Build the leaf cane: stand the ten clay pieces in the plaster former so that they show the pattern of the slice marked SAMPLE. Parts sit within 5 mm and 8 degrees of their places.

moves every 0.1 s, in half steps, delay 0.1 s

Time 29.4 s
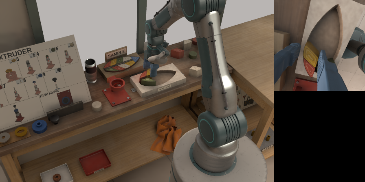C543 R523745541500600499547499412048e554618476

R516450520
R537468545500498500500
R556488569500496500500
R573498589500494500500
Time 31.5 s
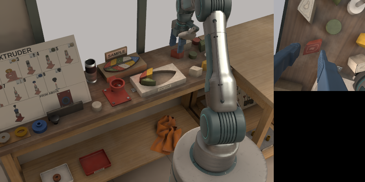C543 R558748585500600500554500416048e568637503

R499518498500500500479
R498506501
R498500501
hold
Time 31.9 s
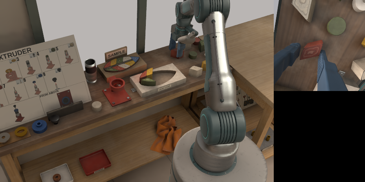C543 R558752586500600500554500416039e567639505

hold
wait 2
R499474498
R499446498500502500500
R496410495502510499500
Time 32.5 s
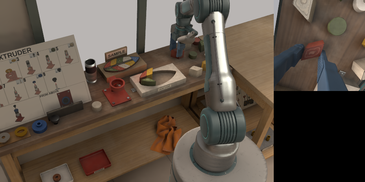C543 R558749586500600500554500416039e567637503

R494398487502522499500
R484414474501546502500
R475448459501572504500
R469478451499592504500
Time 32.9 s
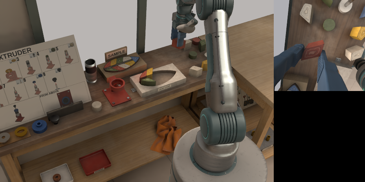C543 R556732583499600501533501406039e567629495

R466490448499600504500
R465496446500602506500
R464496444500604506500
R466494443498604507500
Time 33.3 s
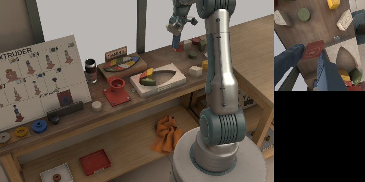C543 R549731573496600502465501406039e566622486

R466496443498604507500
R464496444497604509500
R464496444497604509500
R465496446495604510500
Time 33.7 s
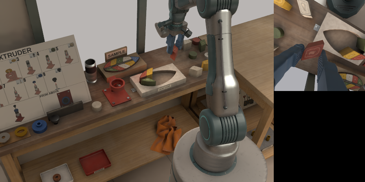C543 R542731562493600504411496454039e564617478

R465496446494604508500
R464496444493604511500
R464496444493604511500
R466496443493602511500
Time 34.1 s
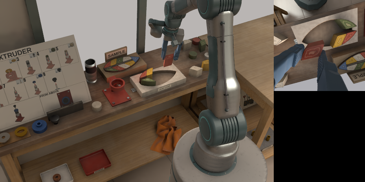C543 R535731551490599506404489524039e564613470

R467496445491600511500
R471498450491590511500
R475504459492576509500
R484526474495548506500
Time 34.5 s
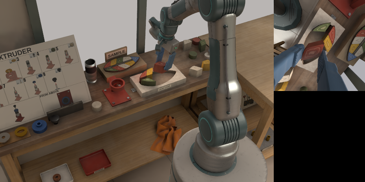C543 R529731541487599508440486579039e563611463

R493546485497524503500
R498552494
R501540496
R501520498
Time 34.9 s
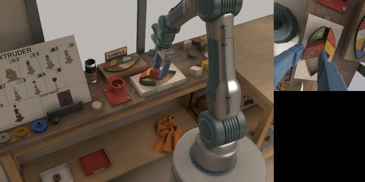C543 R527740538486599508455486588039e561613468

R501504498
hold
hold
R499498496
R499504496502500501500
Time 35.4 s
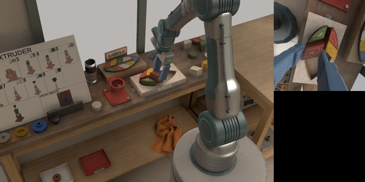C543 R527742538486599508454486588039e561613468

R498508494505500503500
R500508494505500503500
R499506496
R499508498
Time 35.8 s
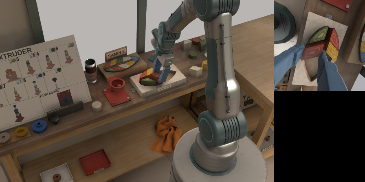C543 R527744538485598511455483587039e561613468

R499510498
R499510496499500498500
R496508495498500494500
R496508495495500491500
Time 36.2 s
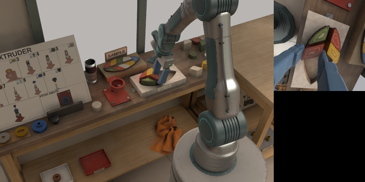C543 R526746538486598511454484588039e559614470

R497506497493500490500
hold
R499498498499500496500
hold
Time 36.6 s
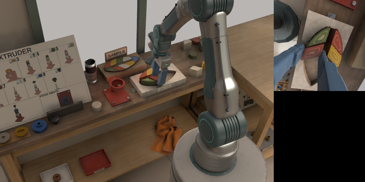C543 R526748538491599507454490588039e557616472

hold
hold
R499498498500500500510
R499496498500500500509
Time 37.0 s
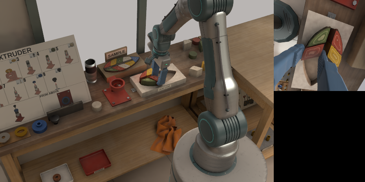C543 R526748538492599507454490588040e557616472

hold
R501490496
R503472495
R505454494
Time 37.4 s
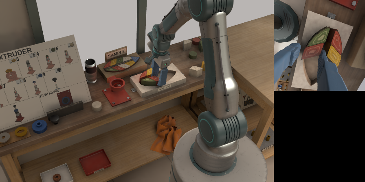C543 R526746537492599507454490588048e558615471

R515452500
R528464508499498498500
R558482526497496497500
R588492543494492495500
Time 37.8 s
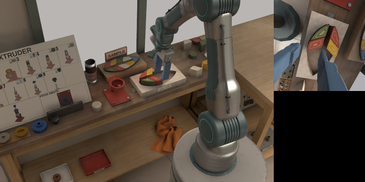C543 R532739540493600507452491587048e561613468

R615498555494490493500
R626500558496490493500
R629502560495490491500
R621506556495490491500
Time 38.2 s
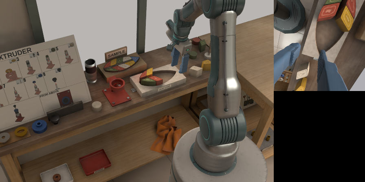C543 R555739552496600502446496584048e569616476

R592512543498492492500
R562514527498494494500
R530508510
hold
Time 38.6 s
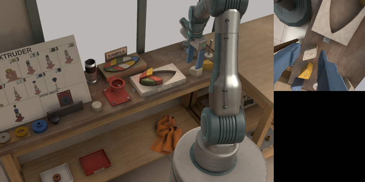C543 R570741559500600499442500582048e573620483

hold
hold
hold
R500512500502504499500
R501526502502506499500
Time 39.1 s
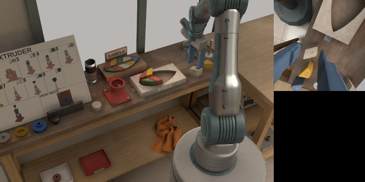C543 R570742559500600500442500582048e573620484

R501538502
R500540500
R501534496
R501520496501500502479
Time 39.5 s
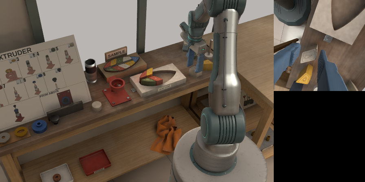C543 R570750559500600500444500583048e573623488

R503508495
R503500495
hold
hold
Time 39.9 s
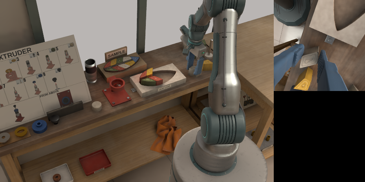C543 R570752559500600500444499583039e573623489

hold
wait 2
R501472498
R501446498
R499414496500494500500
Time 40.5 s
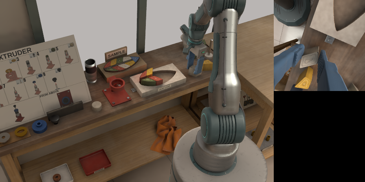C543 R570747559500600501445499583039e573621486

R494404493500484500500
R484422488500458500500
R475456478500430500500
R467484472500406500500
